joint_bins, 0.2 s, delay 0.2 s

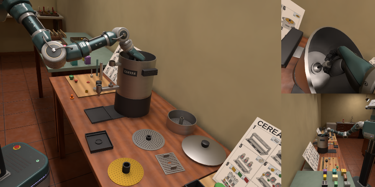R joints -5 48 35 87 31 -74 20, 410 -643 239, -1 0 -100, 69 -72 -1, 20, tips 15 30 124, 24 63 125, 7 66 125, -10 43 56, -22 42 51. Torso joints 810. Base. Camera -557 -1157 656, 80 39 -45, 48 -87 12

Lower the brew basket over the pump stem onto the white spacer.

128 128 128 128 128 128 128 102 128 123 128 128 133 128 128 132 128 129 126 132 128 127 130 128 128 128 128
